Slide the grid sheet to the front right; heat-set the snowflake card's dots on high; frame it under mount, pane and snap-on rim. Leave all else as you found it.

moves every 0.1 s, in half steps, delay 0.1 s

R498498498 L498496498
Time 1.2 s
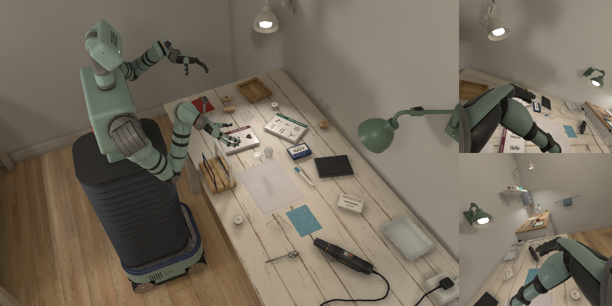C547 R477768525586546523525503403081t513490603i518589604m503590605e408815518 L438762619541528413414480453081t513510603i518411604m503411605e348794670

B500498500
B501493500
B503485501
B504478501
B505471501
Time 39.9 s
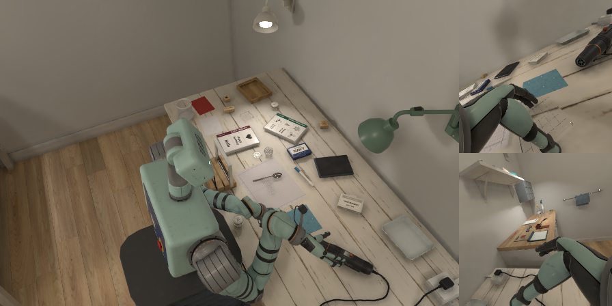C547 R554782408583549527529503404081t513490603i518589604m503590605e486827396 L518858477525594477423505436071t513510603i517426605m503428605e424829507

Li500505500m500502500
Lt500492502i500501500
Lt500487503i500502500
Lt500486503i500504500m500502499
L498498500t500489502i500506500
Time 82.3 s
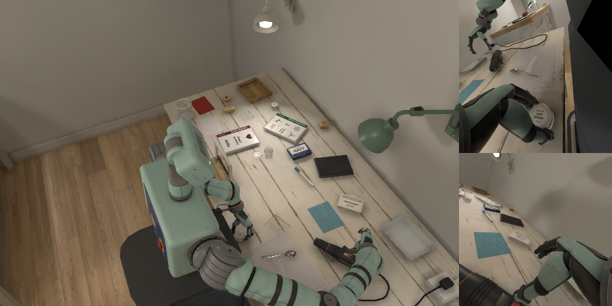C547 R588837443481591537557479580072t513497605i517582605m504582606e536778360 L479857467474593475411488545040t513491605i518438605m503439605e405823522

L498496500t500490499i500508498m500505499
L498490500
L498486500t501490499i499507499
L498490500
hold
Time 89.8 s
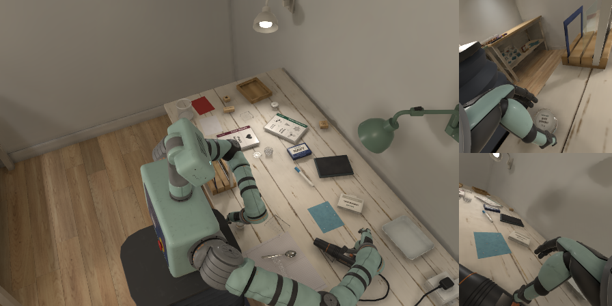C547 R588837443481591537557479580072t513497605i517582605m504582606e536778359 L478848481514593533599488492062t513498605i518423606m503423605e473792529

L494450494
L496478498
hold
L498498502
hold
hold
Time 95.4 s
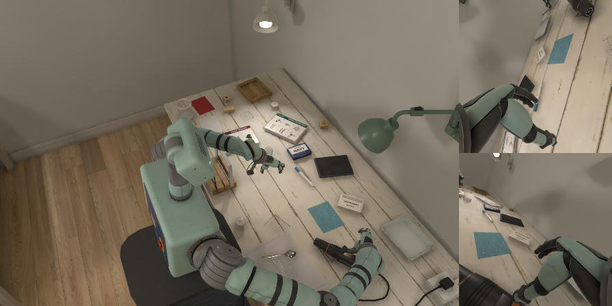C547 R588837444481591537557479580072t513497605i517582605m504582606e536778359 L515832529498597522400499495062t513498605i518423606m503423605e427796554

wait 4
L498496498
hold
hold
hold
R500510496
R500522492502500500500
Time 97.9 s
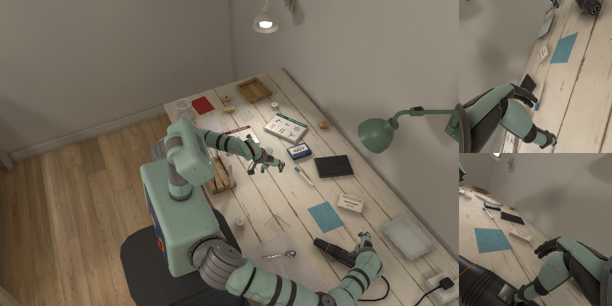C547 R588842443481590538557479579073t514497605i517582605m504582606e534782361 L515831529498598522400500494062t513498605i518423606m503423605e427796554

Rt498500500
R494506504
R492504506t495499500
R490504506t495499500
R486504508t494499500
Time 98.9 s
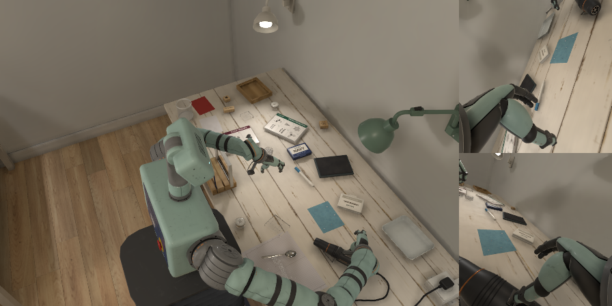C547 R585842445480591537557480580073t511496604i517582605m504582606e535781361 L515831529498598522400500494062t513498605i518423606m503423605e427796554

R494506502
hold
hold
R494494498500500500500t499500500
R490492494502500500500t500500501
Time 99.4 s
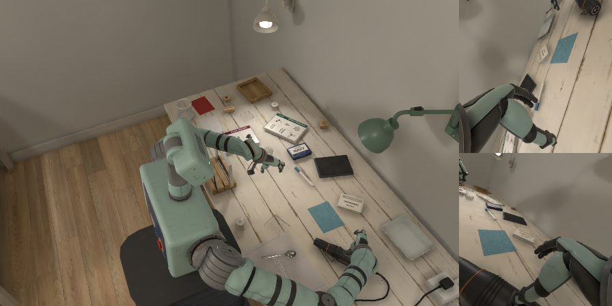C547 R584842445480591536557481580073t510497604i517582605m504582606e535780360 L515831529498598522400500494062t513498605i518423606m503423605e427796554

R485496481t501500500
R481498467502500498500t502500500
R483508461t502501500
R485520465t502500500
R491530478
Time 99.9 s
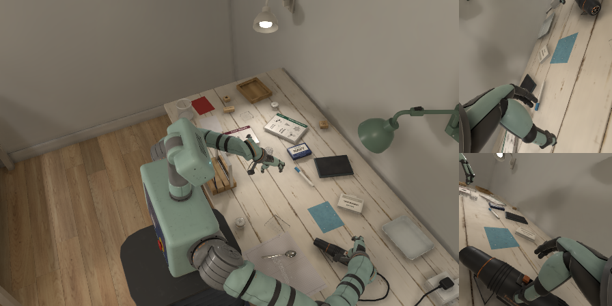C547 R581845437481591538557479580073t512497605i517582605m504582606e531782353 L515831529498597522400500494062t513498605i518423606m503423605e427796554

R496540490
R498544496500498500500
R500542498
R498534498
R498522498
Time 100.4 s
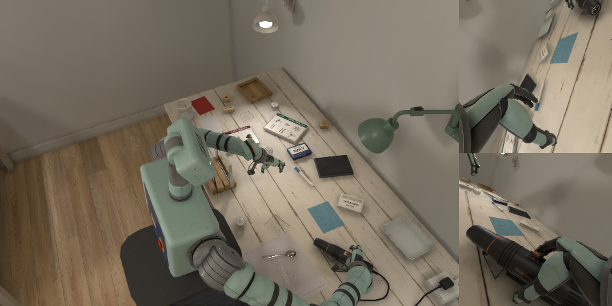C547 R581856436480590538556479580073t513497605i517582605m504582606e528791356 L515831529498598522400500494062t513498605i518423606m503423605e427796554

R498510500
hold
Rt499505500i500493501m500496500
hold
Rt499505500i500494500m500496500
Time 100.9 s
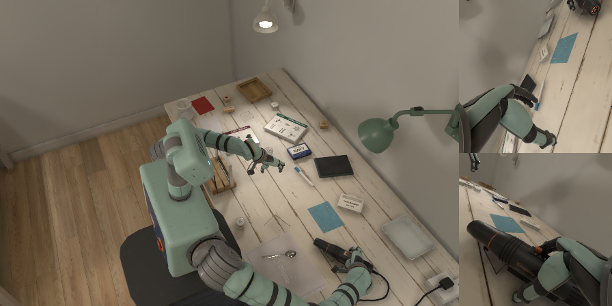C547 R581857435480591537556480580068t514497604i517577606m504579606e528791357 L515831529498598522400500494062t513498605i518423606m503423605e427796554

Rt499506500i500496500m500496500
Rt499507501i500496500m500495500
Rt498508501i500495500m500495500
Rm500495500
Ri500496500m500495500
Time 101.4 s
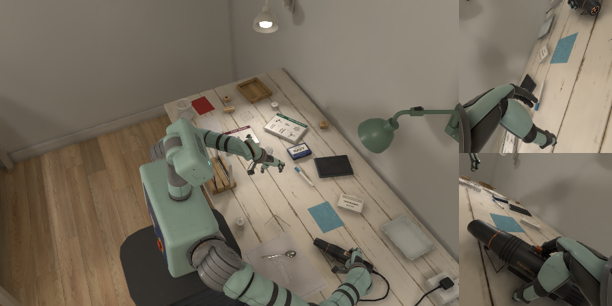C547 R581857435480591536556480580061t514498604i517570605m504573606e528791357 L515831529498598522400500494062t513498605i518423606m503423605e427796554

Rt498507500i500495500m500495500
Ri500495500m500495500
Ri501500500m500495500
Rt498508501i500502500m500494500
Ri500502500m500494500
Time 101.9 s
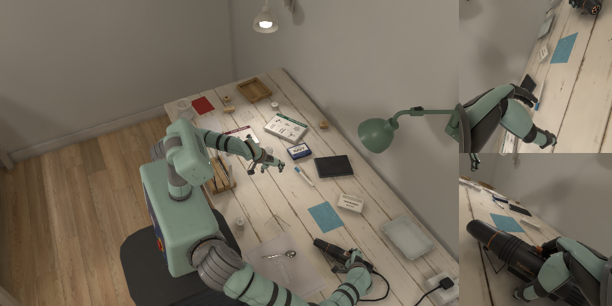C547 R581857435480591537556480580053t515501604i518568605m504565606e528792357 L515831529498598522400500494062t513498605i518423606m503423605e427796554

Rm499494500
Rt498506500m499499500
hold
hold
R498502502t498507500
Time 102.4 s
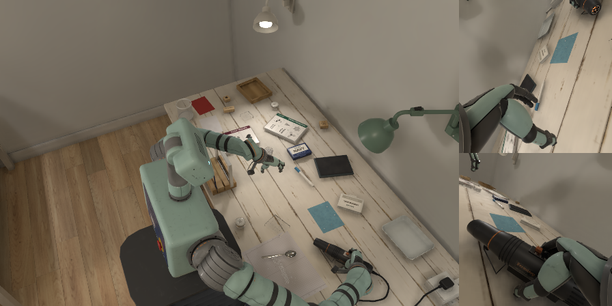C547 R581857435480591537556480580050t515502604i518569605m503562606e528792357 L515831529498598522400500494062t513498605i518423606m503423605e427796554

hold
Rt497507500
Rt497507500
hold
Rt497506500
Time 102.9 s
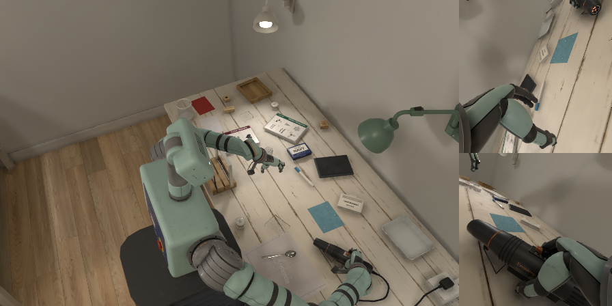C547 R581857436480591537556480580045t515508604i518569605m503562606e528792357 L515831529498598522400500494062t513498605i518423606m503423605e427796554

Rt498506500
Rt498506500
Rt498506500
Rt498505500
Rt498505500
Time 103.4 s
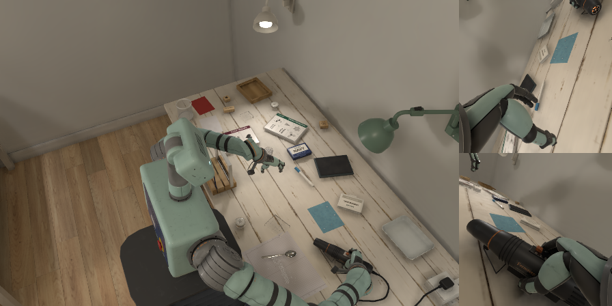C547 R581858436480591537556479580038t515514604i518569605m503562606e528792357 L515831529498598522400500494062t513498605i518423606m503423605e427796554

Rt498504500
Rt498499500m500499500
Rt499508499i500493500m501495499
Rt500521495i500485498m501491497
Rt502533488i500478495m501488496
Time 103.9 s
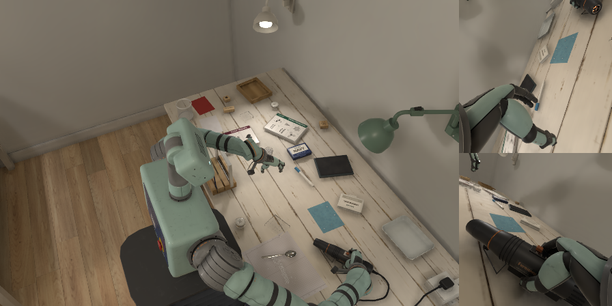C547 R581858436480591537556479580031t514518604i518564605m504560605e528792357 L515831529498598522400500494062t513498605i518423606m503423605e427796554

Rt503534486i499479494m500487495
R498486500t502529489i499483495m500487496
R498468500t501525492i499486497m500489497
R498454500t502527491i500486497m500488497e513466484
R498446500t502531488i500483496m500488496
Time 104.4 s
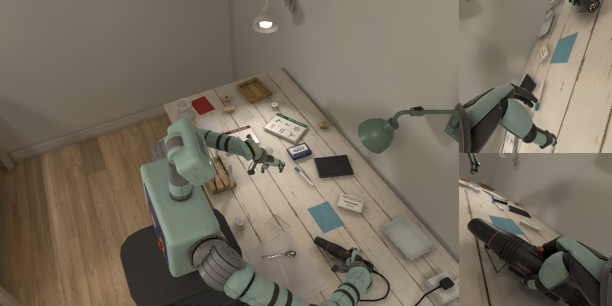C547 R581853436481591537556479580029t514519604i517562605m503559605e529788354 L515831529498598522400500494062t513498605i518423606m503423605e427796554

R498456498t503534485i500481495m500487495
Rt503536484i500480494m501486495
hold
hold
hold
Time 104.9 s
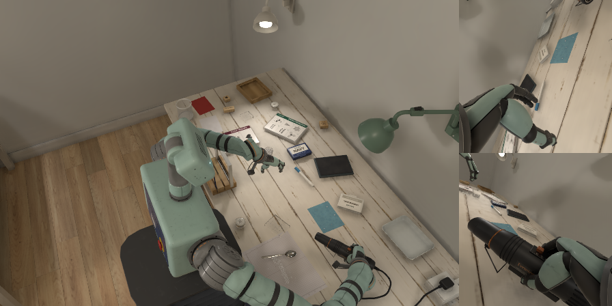C547 R581848436480591538556479580028t514520604i517562605m504559605e530784353 L515831529498598522400500494062t513498605i518423606m503423605e427796554

R504480506496500492500
R510466512490500486500
R515456519483500479500
R519448523479500473500
R517450525481500471500
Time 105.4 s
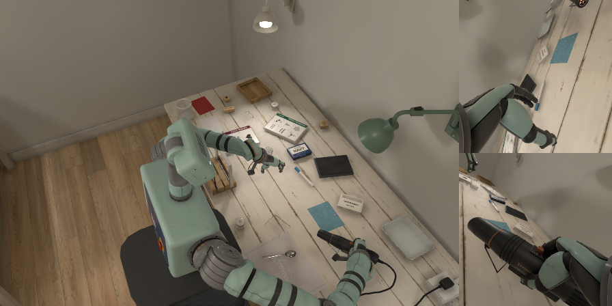C547 R585840439495596527553480582028t514520604i517562605m504559605e536771355 L515831529498597522400500494062t513498605i518423606m503423605e427796554

R515456523481500473500
R511462522481498475500
R507466526481500473500
R509474530479502471500
R511480528479502469500
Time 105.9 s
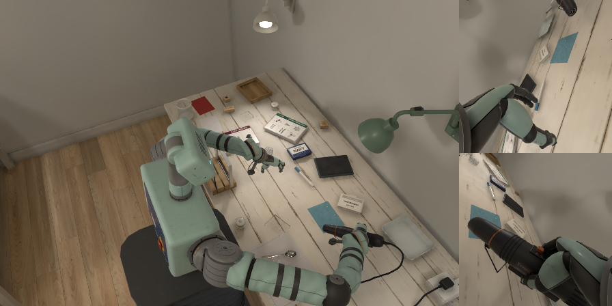C547 R590832446520598509548482586028t514520604i517562605m504559605e541761363 L515831529498598522400500494062t513498605i518423606m503423605e427796554

R507488532479500469500
R505494536479500469500
R501498530483500473500
R499498522487502482500
R500496512492502490500
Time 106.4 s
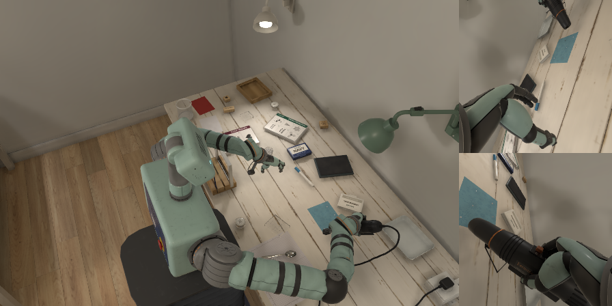C547 R593831454544590492545486588028t514520604i517562605m504559605e541767371 L515831530498598522400500494062t513498605i518423606m503423605e427796554

hold
hold
hold
hold
hold
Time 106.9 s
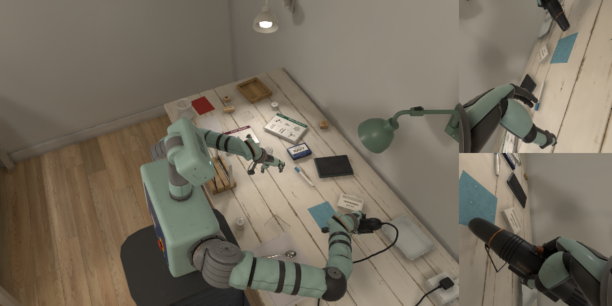C547 R593831454545589491545486588028t514520604i517562605m504559605e541768372 L515831529498598522400500494062t513498605i518423606m503423605e427796554

hold
hold
hold
hold
hold
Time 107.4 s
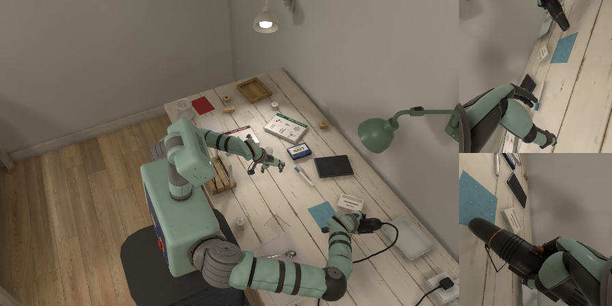C547 R593831454545589491545486588028t514520604i517562605m504559605e541768372 L515831529498598522400500494062t513498605i518423606m503423605e427796554

hold
hold
hold
hold
hold
